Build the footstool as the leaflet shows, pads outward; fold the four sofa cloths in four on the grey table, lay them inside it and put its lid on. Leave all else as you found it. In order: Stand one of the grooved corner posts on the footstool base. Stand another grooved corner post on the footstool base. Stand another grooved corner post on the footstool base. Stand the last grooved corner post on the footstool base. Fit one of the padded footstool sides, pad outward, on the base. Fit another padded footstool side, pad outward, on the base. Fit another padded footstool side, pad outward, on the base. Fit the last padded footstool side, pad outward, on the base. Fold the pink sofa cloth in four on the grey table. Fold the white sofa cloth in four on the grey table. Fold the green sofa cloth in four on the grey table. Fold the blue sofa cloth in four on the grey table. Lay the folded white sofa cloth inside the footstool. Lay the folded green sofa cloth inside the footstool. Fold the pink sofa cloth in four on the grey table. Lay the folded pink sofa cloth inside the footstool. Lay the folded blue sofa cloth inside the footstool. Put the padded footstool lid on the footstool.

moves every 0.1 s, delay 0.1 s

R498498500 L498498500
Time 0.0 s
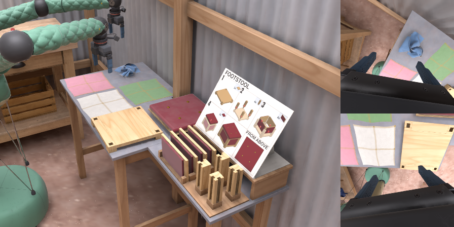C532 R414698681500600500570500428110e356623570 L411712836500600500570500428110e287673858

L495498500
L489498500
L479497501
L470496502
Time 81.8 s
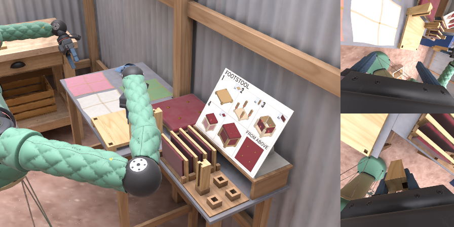C532 R458713585500600500597500477040e478677465 L372708714543576451537436433110e223680731

R470499540501490500500
R470498539501490500500
R469499539500489501500
R470498539500489500500
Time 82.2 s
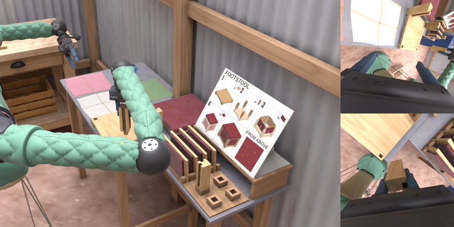C532 R445713603500600500600500493040e484675487 L372708714543576451537436433110e223680731

R470499539501490500500e506498554
R470498538501490500500e504497552
R470498537501490500500e501498554
R470499538500489500500
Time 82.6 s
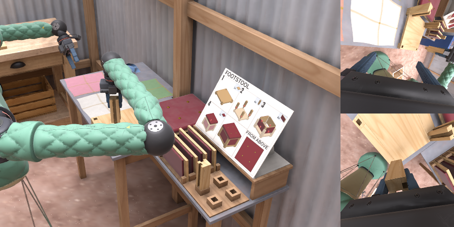C532 R432713620500600500600500508040e485673510 L372708714543576451537436433110e223680731

R471499539500489500500
R471498538501490500500
R470498538501490500500
R470498537500490500500e490499553
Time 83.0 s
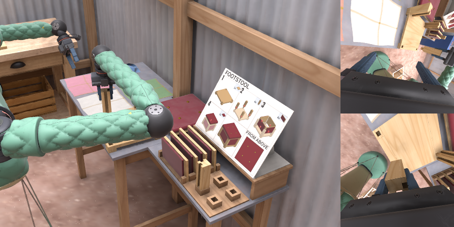C532 R420713638500600500597500524040e483673533 L372708714543576451537436433110e223680732

R471498537500490500500e488500552
R473498534501491500500e487500547
R477499529501492500500e488501539
R482498523501493500500e489500532
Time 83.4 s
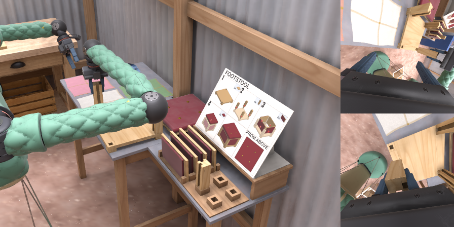C532 R408713653500600499593500537040e478672552 L372708714543576451537436433110e223680732

R486498518501495500500
R489498513501496500500
R491498509500497500500
R495499504
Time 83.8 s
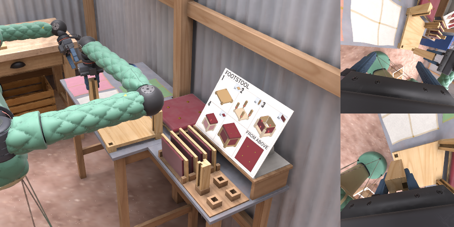C532 R402713661500600500590500544040e475672560 L372708714543576451537436433110e223680732

hold
hold
hold
hold
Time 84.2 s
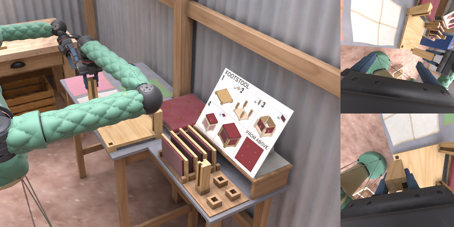C532 R402714662500600500589500545040e475672560 L372708714543576451537436433110e223680732

R500498499
hold
R500498498
hold
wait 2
